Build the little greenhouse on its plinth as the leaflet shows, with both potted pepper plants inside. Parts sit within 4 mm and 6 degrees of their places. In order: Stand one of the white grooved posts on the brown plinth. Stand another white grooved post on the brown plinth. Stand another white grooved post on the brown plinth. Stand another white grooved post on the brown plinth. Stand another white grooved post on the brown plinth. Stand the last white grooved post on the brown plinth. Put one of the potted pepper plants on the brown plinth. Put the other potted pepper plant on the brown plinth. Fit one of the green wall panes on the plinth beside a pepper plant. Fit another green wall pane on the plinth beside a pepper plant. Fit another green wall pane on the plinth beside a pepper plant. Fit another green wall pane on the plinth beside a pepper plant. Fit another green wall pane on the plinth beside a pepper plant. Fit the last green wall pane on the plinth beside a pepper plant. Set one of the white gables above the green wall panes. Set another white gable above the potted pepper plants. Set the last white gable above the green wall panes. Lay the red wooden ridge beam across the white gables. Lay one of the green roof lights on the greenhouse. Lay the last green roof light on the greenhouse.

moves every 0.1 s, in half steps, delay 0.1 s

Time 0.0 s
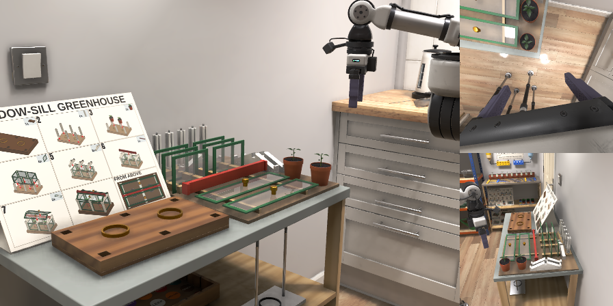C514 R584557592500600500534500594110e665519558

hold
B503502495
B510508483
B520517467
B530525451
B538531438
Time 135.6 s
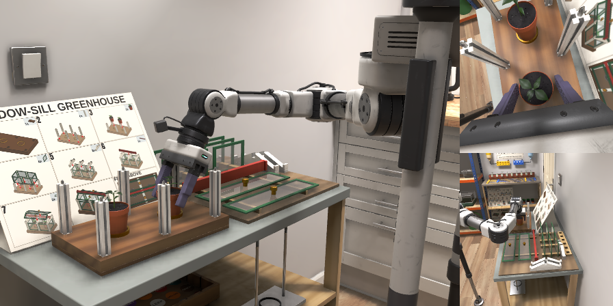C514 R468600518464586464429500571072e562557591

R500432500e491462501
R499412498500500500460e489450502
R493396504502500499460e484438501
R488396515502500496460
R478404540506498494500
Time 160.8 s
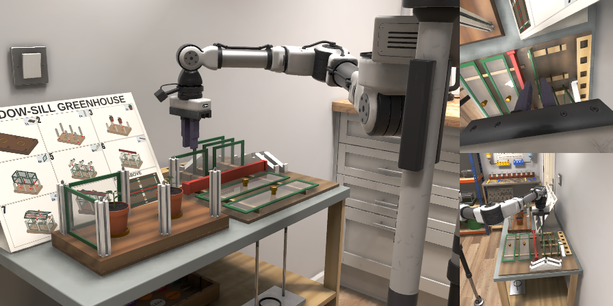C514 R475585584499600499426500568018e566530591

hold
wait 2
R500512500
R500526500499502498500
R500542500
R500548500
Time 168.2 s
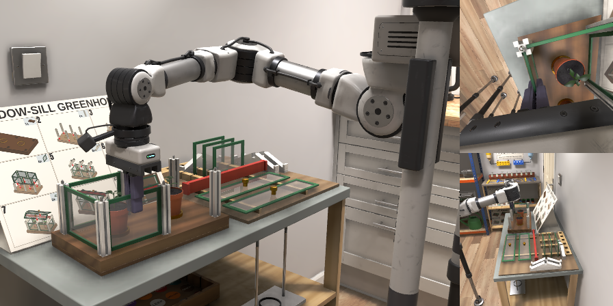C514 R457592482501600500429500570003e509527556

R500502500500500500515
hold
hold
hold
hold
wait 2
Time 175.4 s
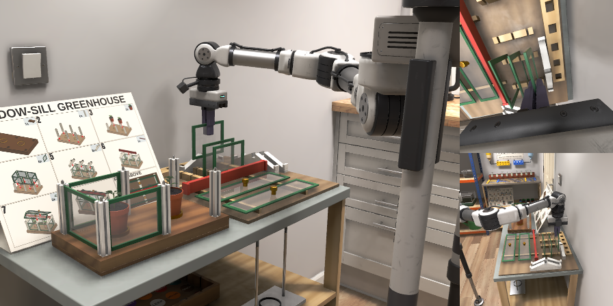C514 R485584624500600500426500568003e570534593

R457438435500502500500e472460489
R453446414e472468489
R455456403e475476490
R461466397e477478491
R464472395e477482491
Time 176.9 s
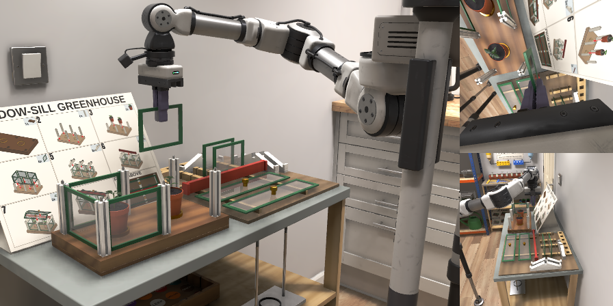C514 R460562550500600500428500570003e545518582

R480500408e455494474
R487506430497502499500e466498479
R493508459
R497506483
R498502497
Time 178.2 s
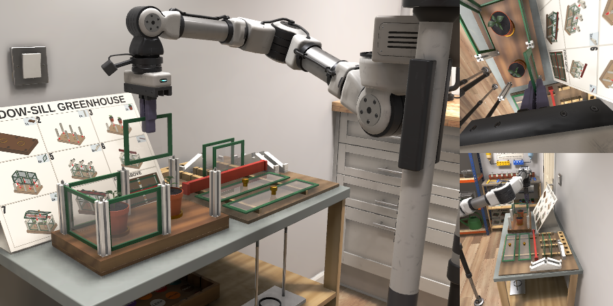C514 R457565532500600500429500570003e534517576

R500512500
R500504500
hold
hold
R500516500
R500534500
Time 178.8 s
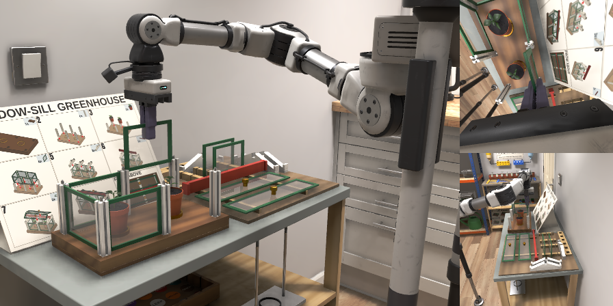C514 R457568532500600500429500570003e534519577

R500556500e497524507
R500568500e497526507
R500574500e497530507
R500570500500498500500e497532507
R500556500e495524503
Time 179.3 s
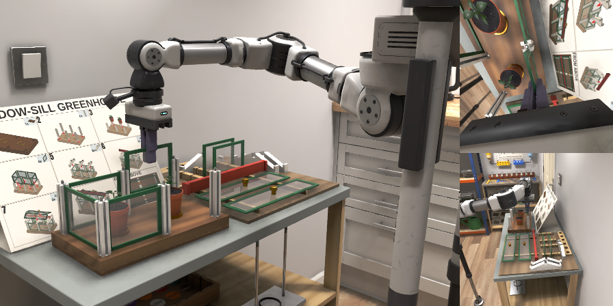C514 R457585532500600500429500570003e534526579

R500542500
R500528500
R500520500
hold
R500502500
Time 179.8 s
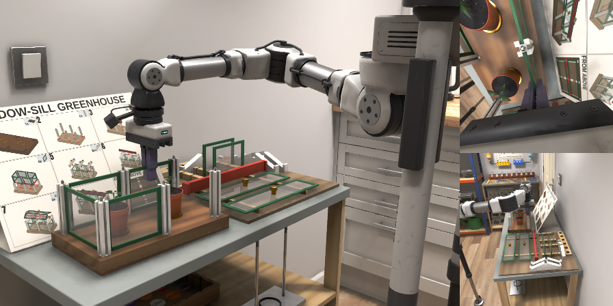C514 R457592532500600500428500570003e533530579

hold
hold
R500502500500500500515
hold
hold
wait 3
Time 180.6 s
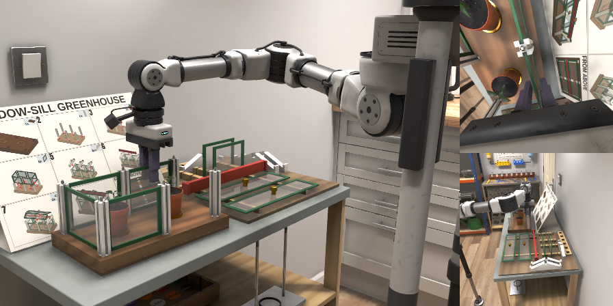C514 R457592532500600500428500570018e533530579

hold
hold
R500482500
R500462500
R502442503
R504434510e511466498
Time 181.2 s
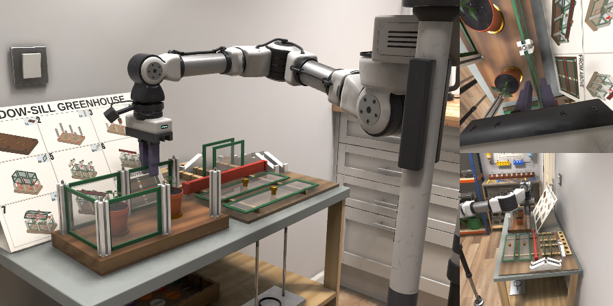C514 R457587532500600500428500570018e533528579

R513442532e526468507
R525458558e542480518
R536480584e561496530
R542492597e571502533
R544502604e572508532
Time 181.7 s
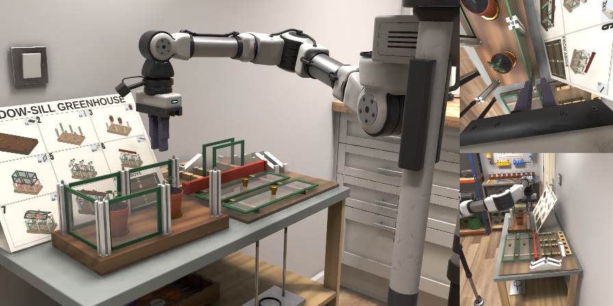C514 R463576547500600500428500570018e545523584

R544506604500498500500e573510530
R544510604e570512525
R544512604e568512521
R544514604e561518518
R544514604e559516515
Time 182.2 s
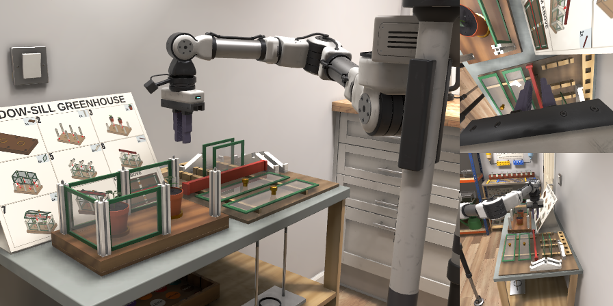C514 R473578570499600500428500569018e560525589

R544516604e554512511
R546516603502498499500e550512509
R546516603e545514507
R543514603500498500500e541512505
R543514603
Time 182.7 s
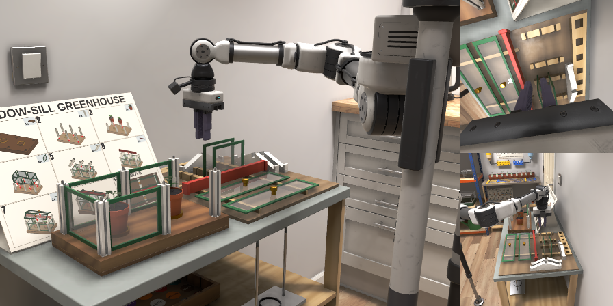C514 R485582599499600500427500568018e575530592

R543514598
R537514581
R528510563
R516506537e503496501
R507502519e500494500
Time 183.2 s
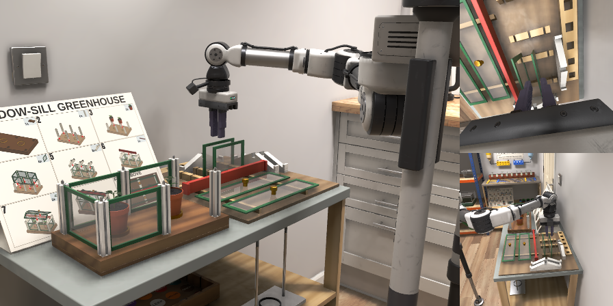C514 R493585617499600500427500568018e580533593

hold
hold
hold
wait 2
R500512500500498500500
R499526498
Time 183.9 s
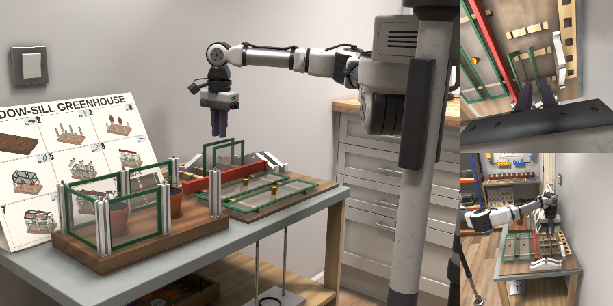C514 R493586618499600500426499568018e580533593

R499542498
R500550500
R500546500
R500536500
R500520500e498506501
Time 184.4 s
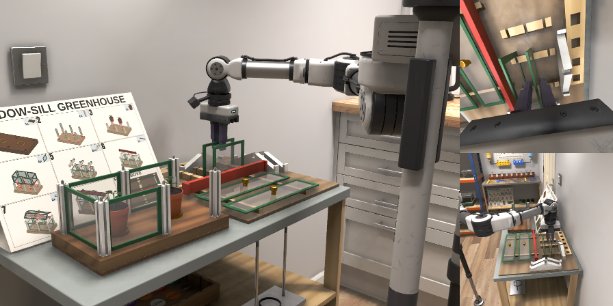C514 R493596618499600500426500567018e581538593

R500510500e500498500
hold
hold
hold
R500500500500500500482
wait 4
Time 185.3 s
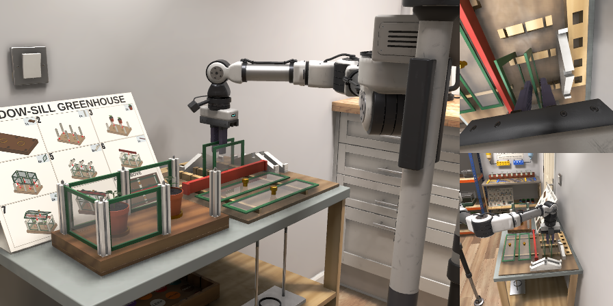C514 R493598618499600500426500567012e581539594

hold
hold
hold
R500482500
R500462500
R500442500
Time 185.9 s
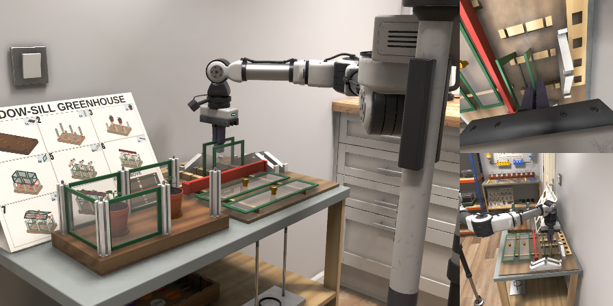C514 R493596618499600500426500567003e581538593

R499434498
R498422489e498458494
R497412476e497450492
R495410451e499448491
R492416427e499454491
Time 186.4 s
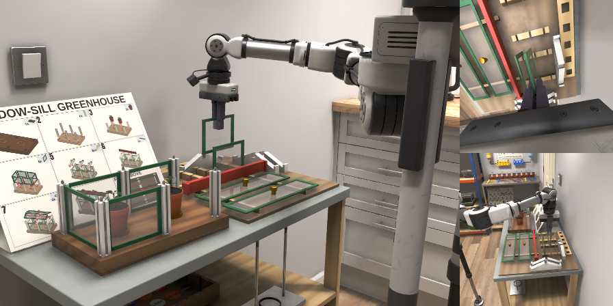C514 R493575613499600500426499567003e580527592

R490432409e499460491
R488446399499502498500e496466490
R487460390e495472492
R487470385e490474492
R488478383e484478493
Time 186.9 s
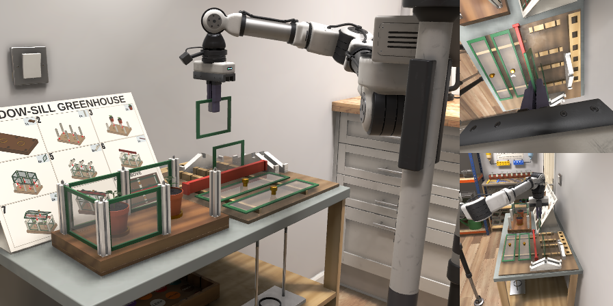C514 R490562591500600500427500568003e580520590

R486486384498502501500e480482494
R485492382e471480492
R486494381e466480491
R486496381e458478489
R486498381e454478487
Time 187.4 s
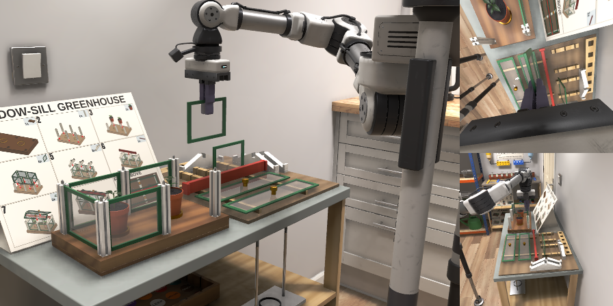C514 R487559561500600500427500569003e574514588

R486500381e447478484
R486502381e435498487
R488502383497502499500e424514489
R488502383e422506481
R488504383e421494472
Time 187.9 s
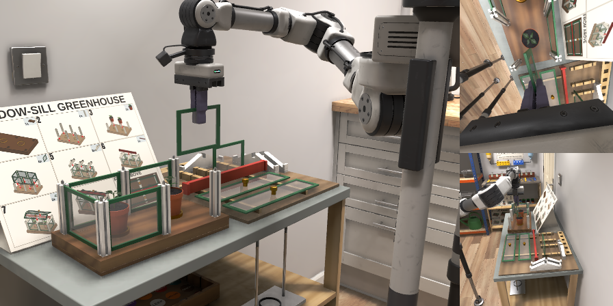C514 R484560529500600499428501570003e555512584

R488506387e413510470
R489512403e422518474
R492516427e442510475
R495512458500502500500e468500483
R499506479
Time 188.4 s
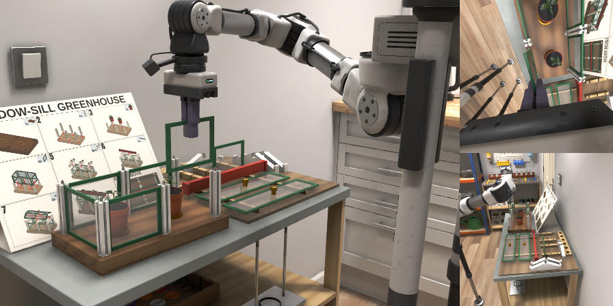C514 R482562508500600499428501570003e540513578

hold
hold
hold
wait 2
R498512501
R498524501
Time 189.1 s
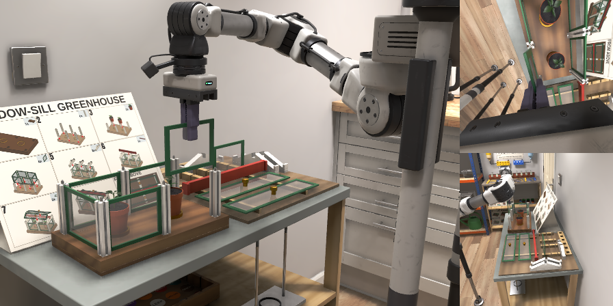C514 R481563507500600499429501570003e538513577

R500528500
R500522500
R500514500
hold
hold
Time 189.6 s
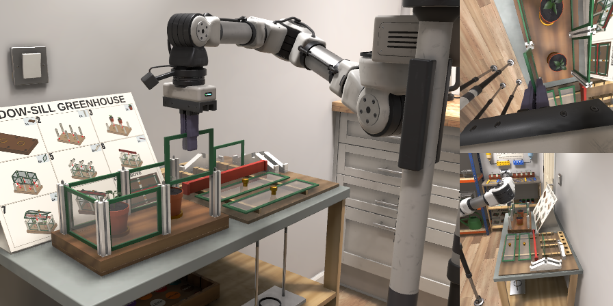C514 R481568507500600499429501570003e537515578

hold
R500514500
R500532500
R500556500e496520505
R500570500e494524506
R502574499e490530504
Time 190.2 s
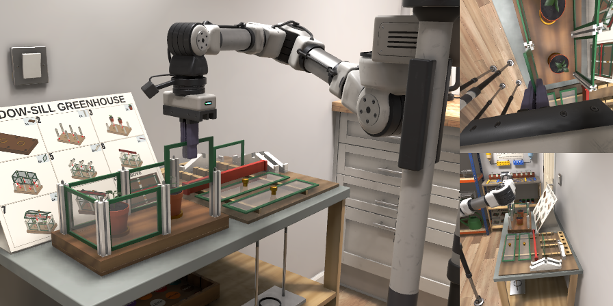C514 R481576507501600499429501570003e537519578

R502570499e490532504
R500558500e496524505
R500542500e497516502
R500528500e496514500
R500518500
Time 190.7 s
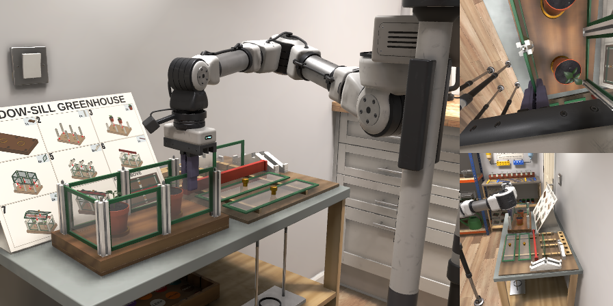C514 R481590507501600499429501570003e535525579

hold
hold
hold
R500502500500500500515
hold
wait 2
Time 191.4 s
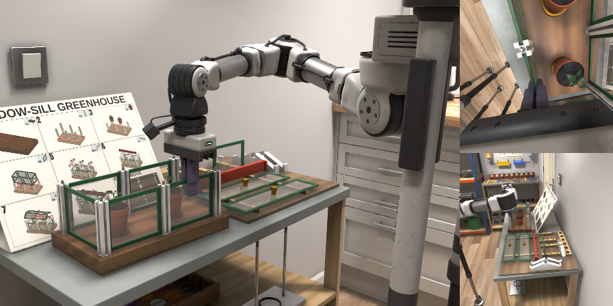C514 R481592507500600499429501570007e535526579

hold
hold
hold
hold
R500482500
R501462502
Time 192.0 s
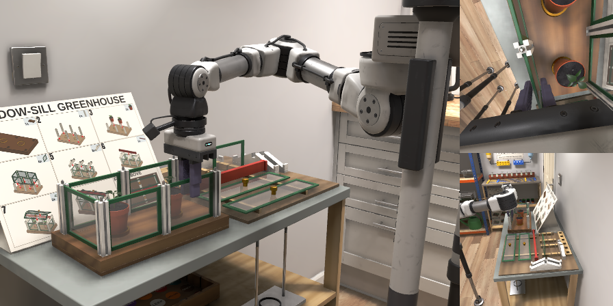C514 R481592507501600499429501570018e535526579

R502440503
R504434510e516468499
R510442531e535472511
R519458557e558484525
R530476585500498500500
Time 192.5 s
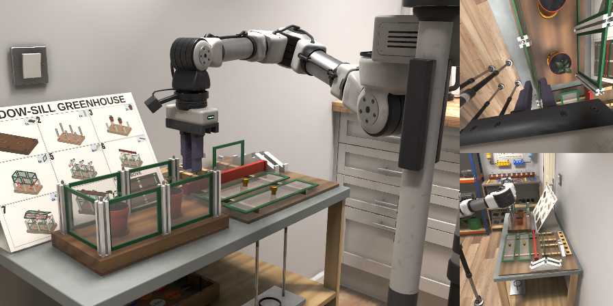C514 R483578511500600499429501570018e539520580

R535490601
R536500610e600518539
R533504609e597518531
R530506611e593518524
R528510612e584524518
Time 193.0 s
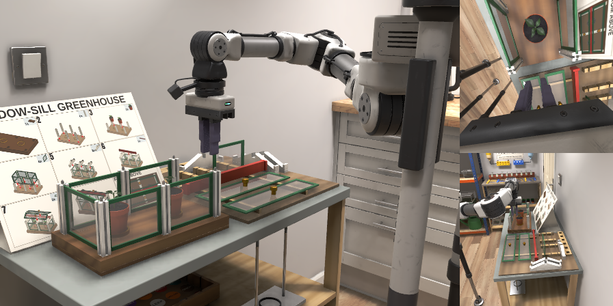C514 R492577539500600499428501569018e566524590

R526512613502498499500e580524514
R525514612e572524509
R521514612e565522506
R519514613e556518503
R518514614e548516501
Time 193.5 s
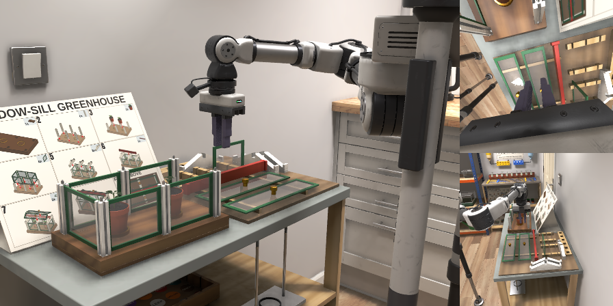C514 R497580564500600499427500569018e581529592

R515514614e536520501
R512514613501498502500e531516500
R509514612e519514500
R508514613e510514501
R504512608e503508501
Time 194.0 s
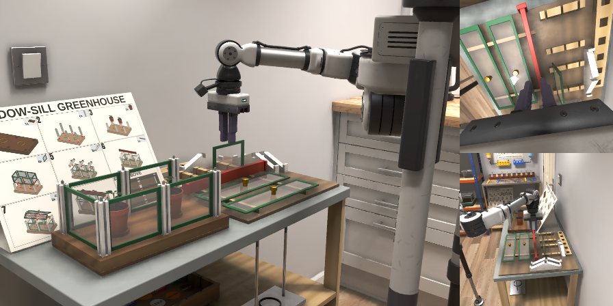C514 R500583595499600499427500568018e590534592

R503512591
R500508568
R499504540
R498502520
hold
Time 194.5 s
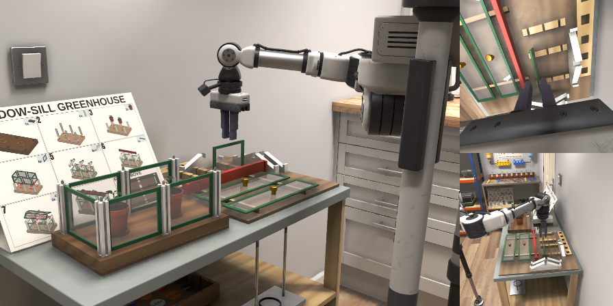C514 R501585611499600499427500568018e589536593

hold
R500500500
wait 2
R500512500500498500500
R500526500
R500542500
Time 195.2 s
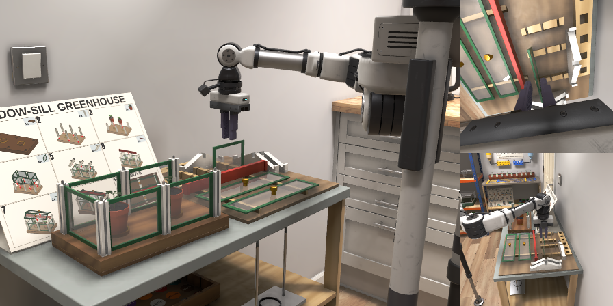C514 R501587611499600500426499568018e589537593

R500548500
R500546500
R500536500e498512501
R500520500
R500508500
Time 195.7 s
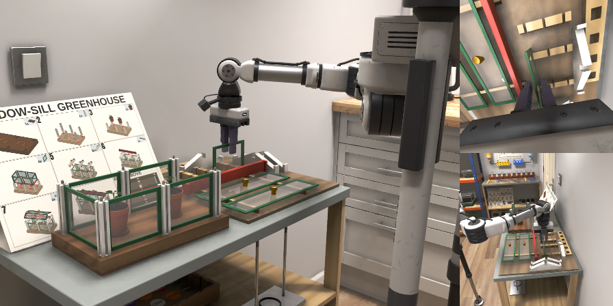C514 R501596611499600500426500567018e589542593

hold
hold
R500500500499500498482
hold
hold
R500500500
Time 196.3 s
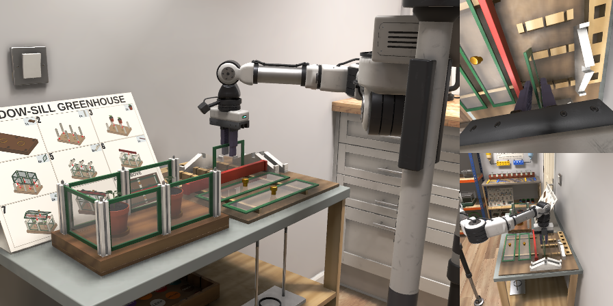C514 R501597611500600499426500567018e589542593

hold
hold
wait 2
R500482500
R500462500
R500448500
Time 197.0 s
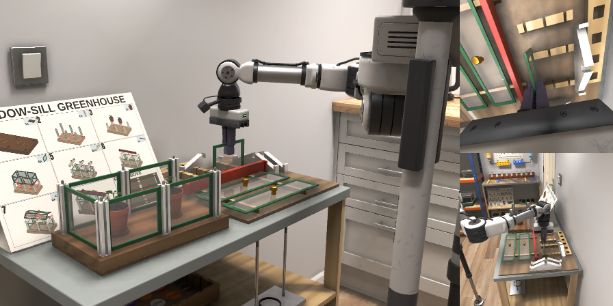C514 R501595611500600499426500567003e589541593

R501446497
R502448485500508500500e505470497
R504450469500516500500e507464496
R507454448500526500500
R510458430500534500500
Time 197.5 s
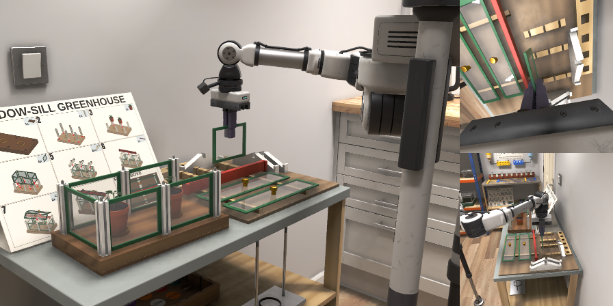C514 R502581605500600500433500574003e590533592

R511464420500540500500
R513466419500542500500
R510472418499542498500e510470494
R509474416499542498500e507468493
R506478416500542500500e500468493
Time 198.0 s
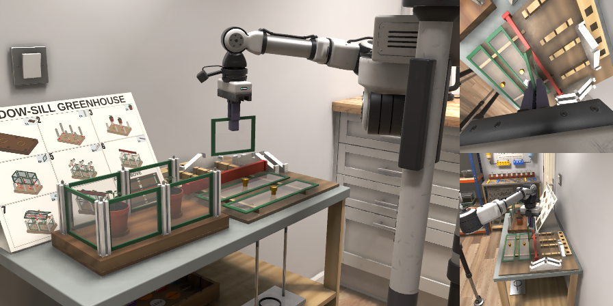C514 R504573585500600500463500593003e593526591

R504478417498542501500e497468492
R500478417498542501500
R500480417497542499500
R497482417500542500500
R493482417500540500500
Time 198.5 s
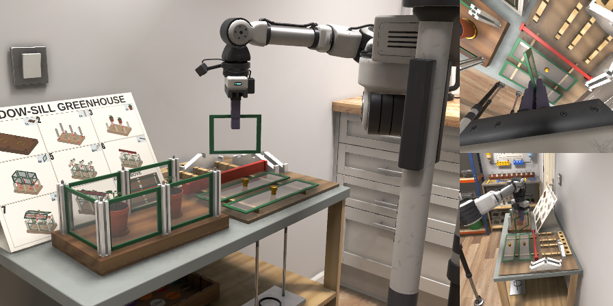C514 R505569566500600500495500600003e592520589

R488482418498540501500e466458488
R484482418497542499500e458472493
R478482420498542501500e445490499
R472484421500542500500e431504503
R461484427498542501500e423502499
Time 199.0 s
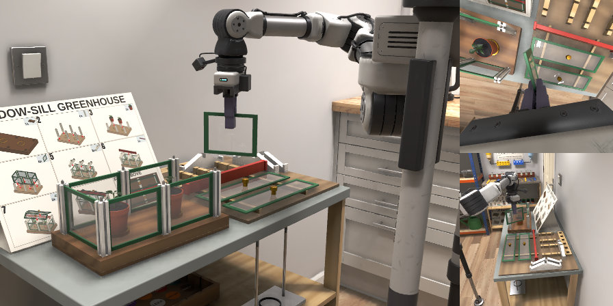C514 R500564544500600500534500594003e579512588

R450486435498542501500e418492490
R439488448498542501500e413500489
R434492459500540500500e416502487
R437498476500534500500
R448502488500528500500
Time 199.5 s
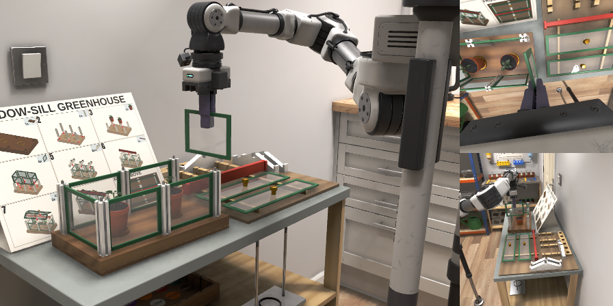C514 R487562532501600499562500579003e562512586

R467502497499518503500
R485502498
R496502500500502500500
hold
R500500500500500500500
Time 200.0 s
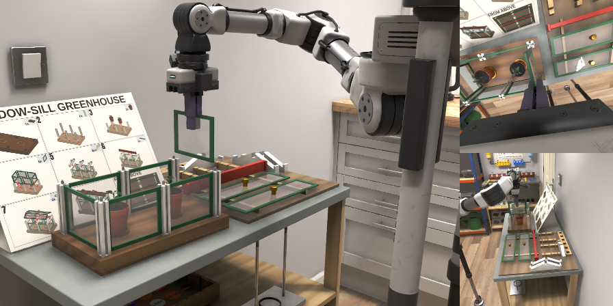C514 R481562532500600499570500571003e555511583

hold
hold
hold
R500512500
R500526500
R500530500
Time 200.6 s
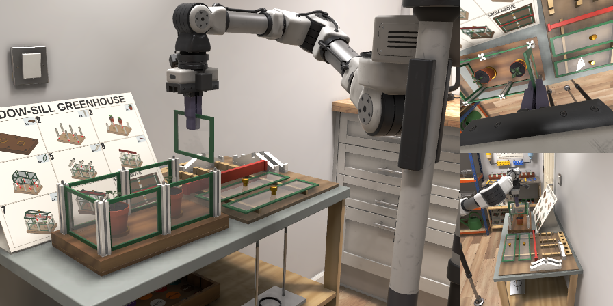C514 R481563532500600499570501571003e555512584

R500524500
R500514500
hold
hold
hold
